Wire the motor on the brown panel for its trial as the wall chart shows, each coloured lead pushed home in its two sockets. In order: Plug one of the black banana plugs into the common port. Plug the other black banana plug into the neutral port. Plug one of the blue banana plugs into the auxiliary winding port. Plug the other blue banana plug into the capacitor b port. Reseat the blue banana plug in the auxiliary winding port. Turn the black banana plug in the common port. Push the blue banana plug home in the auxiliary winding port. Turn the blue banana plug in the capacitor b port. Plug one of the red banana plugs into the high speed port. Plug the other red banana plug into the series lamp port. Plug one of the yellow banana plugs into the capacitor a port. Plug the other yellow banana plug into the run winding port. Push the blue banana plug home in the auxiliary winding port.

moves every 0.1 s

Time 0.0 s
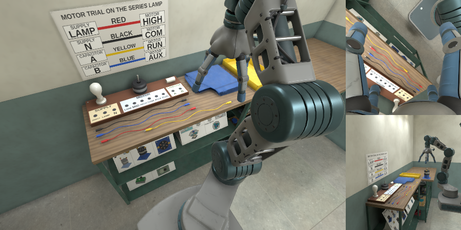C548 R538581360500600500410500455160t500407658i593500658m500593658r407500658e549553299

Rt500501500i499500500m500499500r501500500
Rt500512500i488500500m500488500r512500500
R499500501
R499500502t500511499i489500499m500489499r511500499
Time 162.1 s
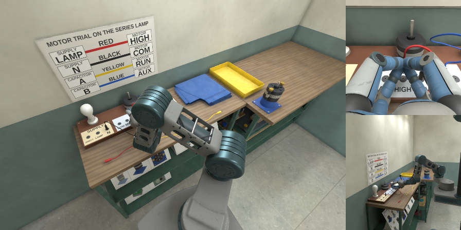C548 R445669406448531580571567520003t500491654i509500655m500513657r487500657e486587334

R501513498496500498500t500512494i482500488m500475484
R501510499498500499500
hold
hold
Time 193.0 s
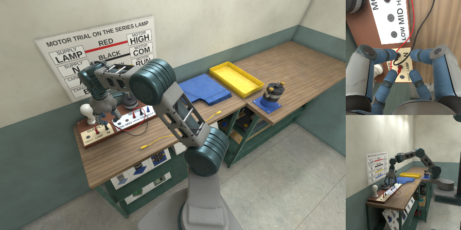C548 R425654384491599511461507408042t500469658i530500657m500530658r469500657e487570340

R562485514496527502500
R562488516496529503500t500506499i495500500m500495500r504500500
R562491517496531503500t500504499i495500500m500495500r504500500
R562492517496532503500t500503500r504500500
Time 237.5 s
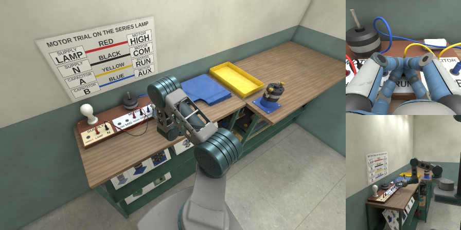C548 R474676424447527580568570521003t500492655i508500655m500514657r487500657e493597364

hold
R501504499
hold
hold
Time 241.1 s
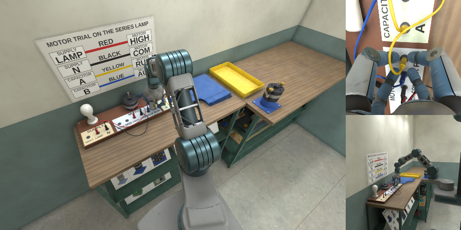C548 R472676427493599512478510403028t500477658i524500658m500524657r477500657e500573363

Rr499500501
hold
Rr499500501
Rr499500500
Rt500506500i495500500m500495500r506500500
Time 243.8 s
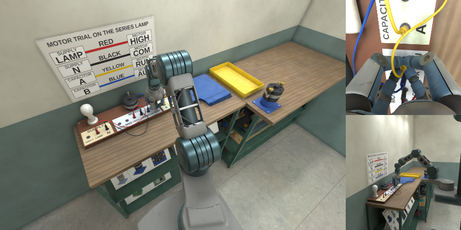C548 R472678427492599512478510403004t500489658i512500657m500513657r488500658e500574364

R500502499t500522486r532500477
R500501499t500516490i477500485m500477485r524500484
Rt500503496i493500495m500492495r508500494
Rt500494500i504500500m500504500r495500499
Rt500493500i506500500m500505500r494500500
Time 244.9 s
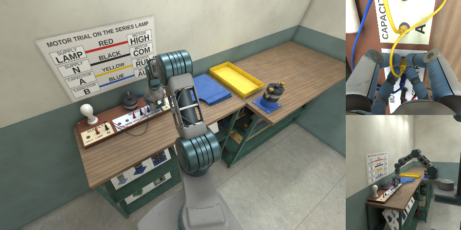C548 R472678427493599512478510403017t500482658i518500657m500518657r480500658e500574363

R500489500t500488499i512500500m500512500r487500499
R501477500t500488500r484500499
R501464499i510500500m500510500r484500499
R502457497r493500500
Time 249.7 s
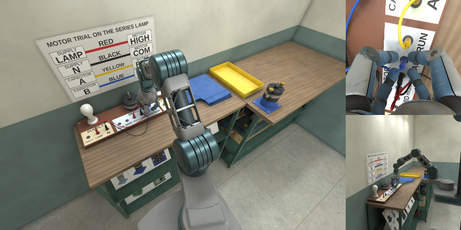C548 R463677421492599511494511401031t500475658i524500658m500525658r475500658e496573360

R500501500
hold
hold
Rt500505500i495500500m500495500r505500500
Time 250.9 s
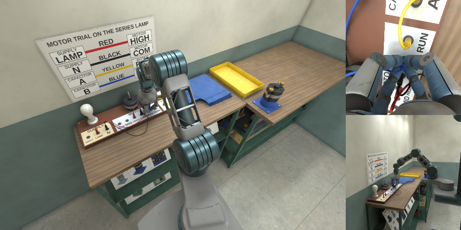C548 R463677421492599511494511401009t500486659i513500659m500514659r484500659e496573360

Rt500510495i488500494m500486493r515500493
Rt500518490i477500485m500474484r528500485
Rt500518490i476500484m500473484r529500484
hold
R500501500
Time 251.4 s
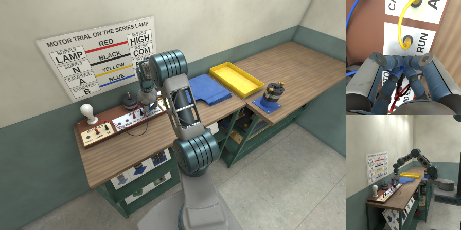C548 R463677421492599511494511401006t500488658i511500658m500513658r486500659e496573360

R500503500
R500504500t500518490i475500484m500472483r529500482
R500506500t500520488i473500481m500470480r532500479
R500507500t500522487i470500478m500467477r534500476
R500508500t500523486i469500477m500466476r536500475
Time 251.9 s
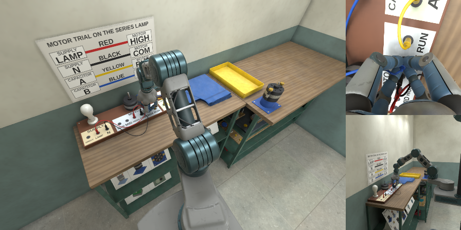C548 R463678421492599512494511401005t500488657i511500657m500512658r486500659e496573361

hold
hold
R500504500
R500502500t500522486r535500475
R500501500t500516490i478500484m500475483r527500482
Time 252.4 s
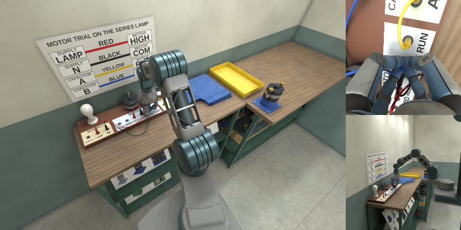C548 R463677421492599511494511401005t500488657i511500657m500512658r486500659e496573361

Rt500503497i495500495m500492494r509500493
Rt500494500i507500500m500505499r496500498
Rt500493500i508500500m500507499r494500499
Rt500493501i508500501m500507500r494500500
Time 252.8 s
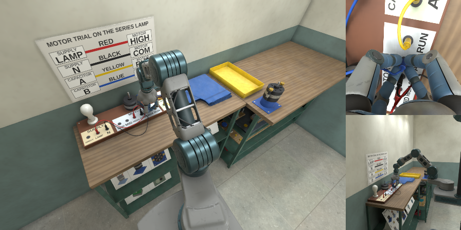C548 R463678421492599511494511401016t500482657i517500657m500517657r482500657e496573361

Rt500496500r497500500
R500500500t500499500i501500500m500501500
Rt500501500
Ri499500500m500499500
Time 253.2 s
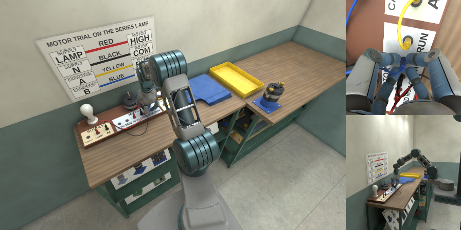C548 R463678421492599511494511401020t500481657i520500657m500519657r480500657e496573361

hold
hold
R500488500t500494500i506500500m500506500r494500500
R501474499t500489500i511500500m500511500r489500500
R502460498
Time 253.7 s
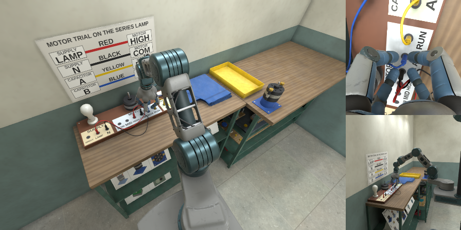C548 R463671421492599511494511401034t500473657i526500657m500526657r473500657e497571359

R503452496
R506445493
R511440490
R519440487
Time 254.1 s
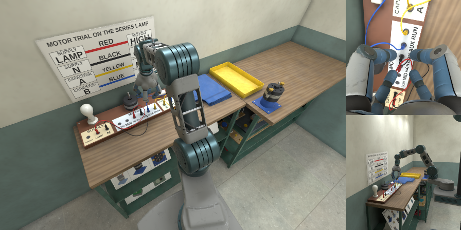C548 R467647417492599512494512401041t500470657i530500657m500530657r469500657e502562349

R528444485
R540453486
R549463490
R552476497
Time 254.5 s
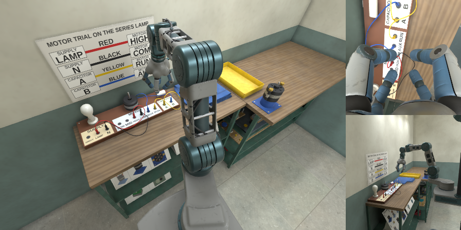C548 R484628413492599512494512401041t500470657i530500657m500530657r469500657e514556339

R549487503
R540495506
R529498506
R515499503
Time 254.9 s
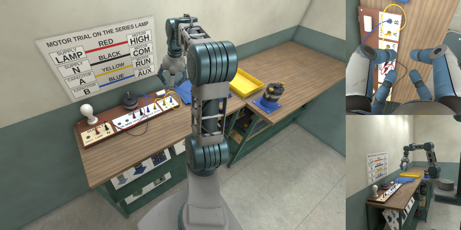C548 R499626415492599511494511401041t500470657i530500657m500530657r469500657e522555338

R505500501
hold
hold
hold
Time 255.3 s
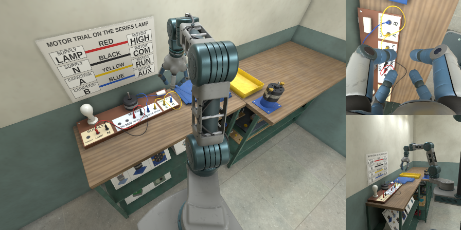C548 R499626415492599511494511401041t500470657i530500657m500530657r469500657e522555338

hold
hold
hold
hold
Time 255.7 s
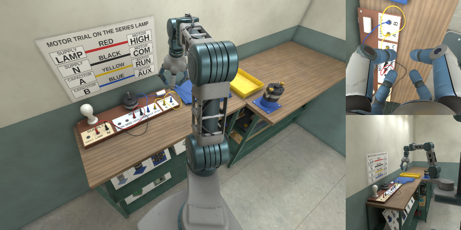C548 R499626415492599511494511401041t500470657i530500657m500530657r469500657e522555338

done
